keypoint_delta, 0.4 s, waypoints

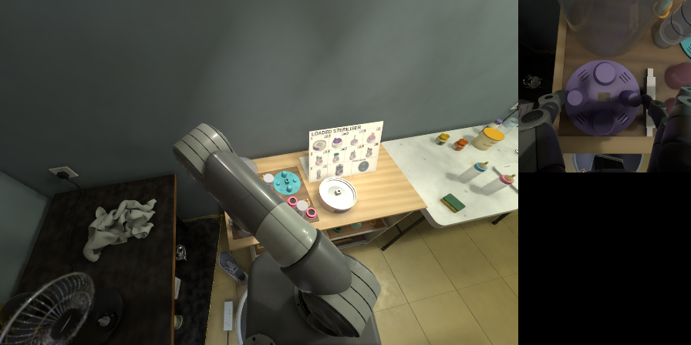R -56 980 414, -4 89 44, 97 -6 22, 131, tips 0 -78 176, 30 123 158, 0 76 179, -30 123 158. Camera 1035, 0 82 57, 100 0 0

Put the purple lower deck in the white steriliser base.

R500500500518499504483501496t500510504i500494505m500478503r500494505
